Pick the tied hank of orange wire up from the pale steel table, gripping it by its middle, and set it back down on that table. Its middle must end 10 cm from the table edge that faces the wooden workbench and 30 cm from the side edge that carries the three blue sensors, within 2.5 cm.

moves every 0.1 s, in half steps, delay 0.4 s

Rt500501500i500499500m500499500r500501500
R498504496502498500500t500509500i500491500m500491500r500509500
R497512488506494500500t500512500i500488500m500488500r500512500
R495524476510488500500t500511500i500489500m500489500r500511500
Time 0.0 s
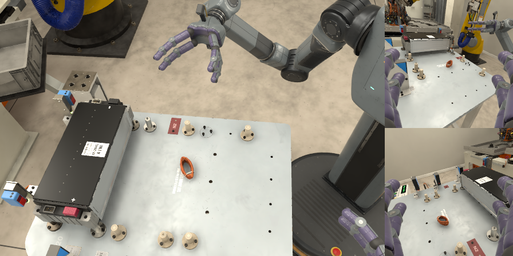C554 R485655415454514412413513548151t522413676i522587676m478587676r478413676e586726481 L552661288428507570569488572151t522588676i522412676m478412676r478588676e676712291

R492534466514484501500t500507499i500490499m500490499r500510499
R488542455520480501500t500505500i500489500m500489500r500511500
R486546449522476501500t500505500i500489500m500489500r500511500
R485548447522474499500t500507500i500488500m500488500r500512500
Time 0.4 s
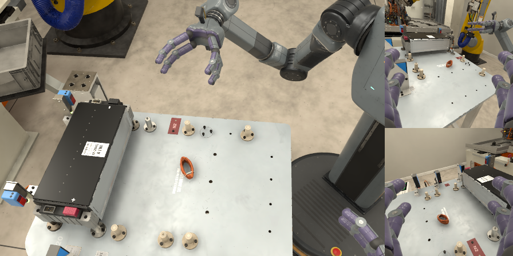C554 R485660411460519410410510542129t522426676i522574676m478574676r478426676e584724483 L552661288428507570569488572151t522588676i522412676m478412676r478588676e676712291

R485548445524476499500t500508500i500489500m500489500r500511500
R485548445524476501500t500508500i500489500m500489500r500511500
R487548445522476501500t500508500i500488500m500488500r500512500
R487548445522476501500t500509500i500489500m500489500r500511500e440468497
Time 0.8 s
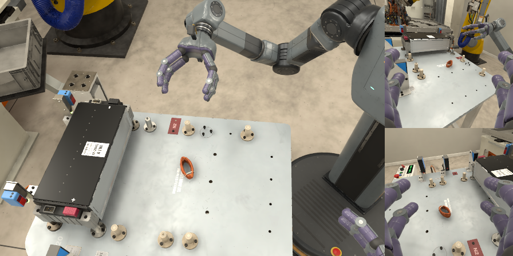C554 R482669401475532409404504528110t522432676i522562676m478562676r478438676e574719488 L552662288428507569568488572151t522588676i522412676m478412676r478588676e676712291

R487550447522476501500t500509500i500495500m500495500r500505500
R488550449522476501500t500509500i500496500m500496500r500504500
R490552451522476501500t500510500
R494548458520478501500t500503500i500492499m500492499r500508499
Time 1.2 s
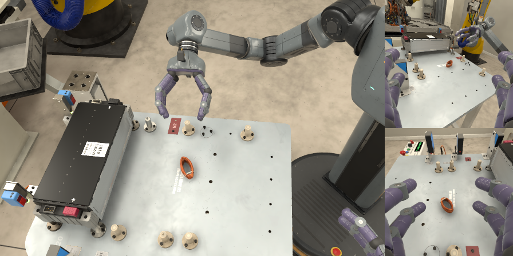C554 R480681389492547412400500510085t522443676i522548676m478548676r478452676e560711489 L552661288428507569568488572151t522588676i522412676m478412676r478588676e676711291

R496544466518482501500t500511498i500480496m500480496r500520496
R499534476514488501500t500504499i500496499m500496499r500504499
R501522486508492502500t500501500i500507501m500507501r500493501
R500512492504496502500t500497501
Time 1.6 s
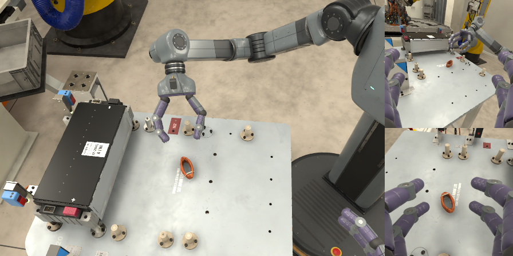C554 R478693378507561421400500491070t522454676i522543676m478543676r478457676e547704486 L552662288428507569568488572151t522588676i522412676m478412676r478588676e676711291

hold
R500500500500500500500
hold
Rt500501500i500499500m500499500r500501500
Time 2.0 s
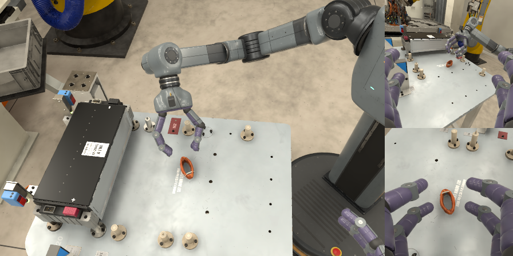C554 R478699374512567427401500483065t522457676i522541676m478541676r478459676e543701484 L552662288428507570569488572151t522588676i522412676m478412676r478588676e676711291

R502504498i500498500m500498500r500502500
R502514492t500506499i500491499m500491499r500509499
R505526486t500504500i500496500m500496500r500504500e506514490
R505538482t500505499i500494499m500494499r500506499
R505542480t500511498i500486497m500486497r500514497
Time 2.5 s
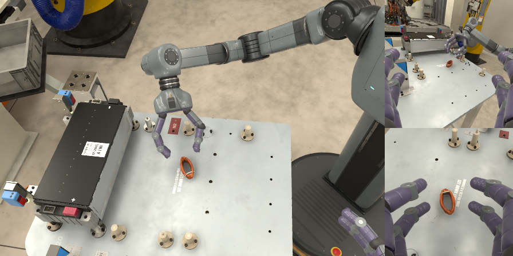C554 R478700374512567427401500483066t522457676i522542676m478542676r478458676e543701484 L552662288428507570569488572151t522588676i522412676m478412676r478588676e676711291

R503540480t500500501i500500501m500500501r500500501
R503534482t500499501i500500501m500500501r500500501
R505528486t500498502i500503502m500503502r500497502
R502522490t500502500i500498500m500498500r500502500
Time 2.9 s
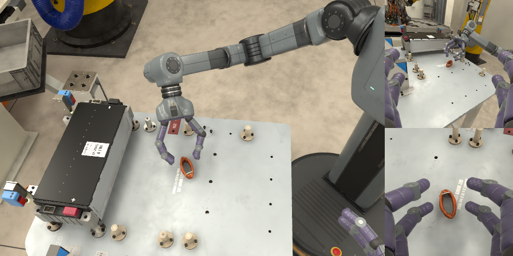C554 R479707370513567427401500483049t522465675i522533674m478533674r478467674e545704482 L552662288428507570569487572151t522588676i522412676m478412676r478588676e676712291

R500514494t500507499i500490498m500490498r500510498
R500508496t500503499i500497499m500497499r500503499
Rt500508499i500490498m500490498r500510498
Rt500499500i500504501m500504501r500496501
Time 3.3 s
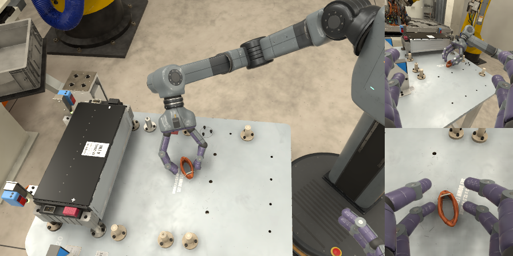C554 R480714367512567427401500483048t522466676i522532676m478532676r478468676e546706481 L552662288428507570569488572151t522588676i522412676m478412676r478588676e676712291

Rt500502501i500499502m500499502r500501502
Rt500503501i500499501m500503501r500497501
Rt500503501i500496501
Rt500505500i500496500
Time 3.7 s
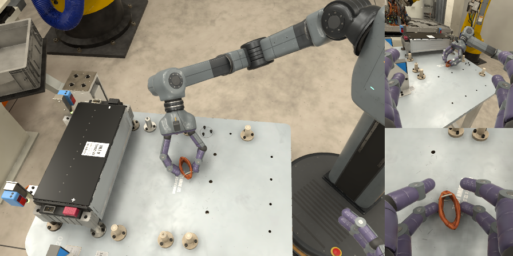C554 R480714367512567427401500483037t522471675i522527675m478528675r478472675e546707481 L552662288428507570569488572151t522588676i522412676m478412676r478588676e676712291

Rt500502499i500498499m500496499r500504499
Rt500507497i500491496m500488497r500512497
Rt500502500i500499500m500496500r500504500
Rt500500501i500500501m500499500r500501500
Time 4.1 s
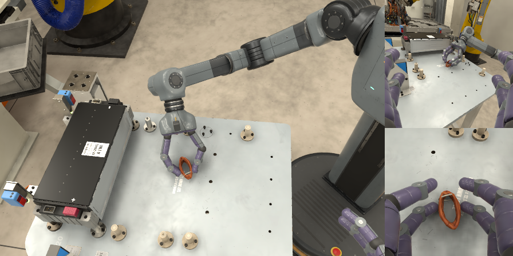C554 R480714367512567427401500483030t522475676i522524676m478529676r478471676e546707481 L552662288428507570569488572151t522588676i522412676m478412676r478588676e676712291

Rt500504499i500494498m500491497r500509497
Rt500511496i500483494m500482494r500518494
Rt500512495i500481493m500479493r500521493
Rt500507497i500489495m500481493r500520493
R502496500t500498501i500502501m500487496r500513496
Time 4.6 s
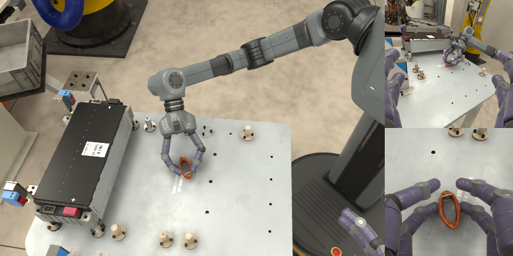C554 R480714367512567427401500483022t522479675i522520675m478526675r478474675e546707481 L552662288428507570569488572151t522588676i522412676m478412676r478588676e676712291

R502484500t500495502i500506503m500489497r500511497
R502470498t500490504i500514506m500499500r500501500
R510454494t500497501i500504501m500490497r500510497e488494493
R516448493t500506497i500492496m500481493r500519493e488494491
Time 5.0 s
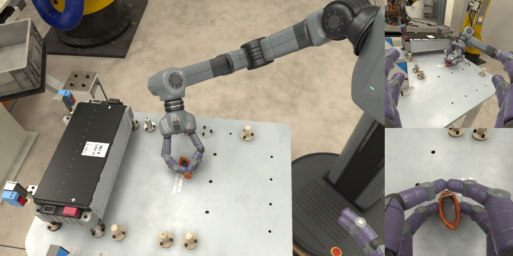C554 R480714367512567427401500483000t522488671i522506669m478525675r478475675e546707481 L552662288428507570569488572151t522588676i522412676m478412676r478588676e676712291

R518460491t500510496i500487494m500479493r500521493
R516474491m500480493
R510488494i500496499r500520493
Rt500498501i500502501m500485495r500516495
